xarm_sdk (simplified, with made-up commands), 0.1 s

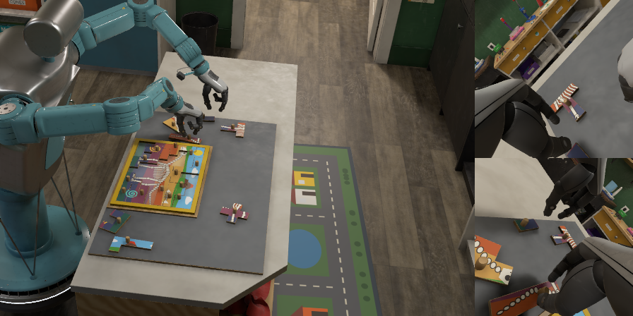R 580 125 43, 0 0 -100, 87 49 0, 11, tips 15 29 125, 15 66 125, 7 43 74. L 651 243 78, 0 0 -100, -99 13 0, 13, tips 15 -27 125, 15 -66 126, 6 -44 74. Base. Camera 842 -1584 1271, -4 79 -61, 99 10 6
right.set_servo_cartesian([580.4, 124.9, 42.7, 179.9, 0.1, 119.2])
right.set_gripper_position(96)
right.move_thumb(15.3, 29.1, 124.5)
right.move_index(15.2, 66.2, 125.2)
right.move_middle(6.7, 43.5, 73.9)
left.set_servo_cartesian([651.2, 242.6, 77.8, -179.8, -0.2, -97.2])
left.set_gripper_position(118)
left.move_thumb(14.7, -26.6, 124.6)
left.move_index(15.2, -66.4, 125.7)
left.move_middle(6.1, -43.6, 74.3)
base.move(0.0, 0.0, 0.0)

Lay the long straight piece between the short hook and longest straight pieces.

right.set_servo_cartesian([580.4, 125.0, 36.7, 179.9, 0.0, 119.1])
right.set_gripper_position(41)
right.move_thumb(15.3, 34.1, 124.5)
right.move_index(15.2, 62.2, 125.2)
right.move_middle(6.7, 43.6, 74.0)
left.set_servo_cartesian([651.1, 242.6, 77.6, -179.9, -0.2, -97.1])
left.set_gripper_position(119)
left.move_thumb(14.8, -26.5, 124.7)
left.move_index(14.9, -66.0, 125.7)
left.move_middle(6.1, -43.7, 74.5)
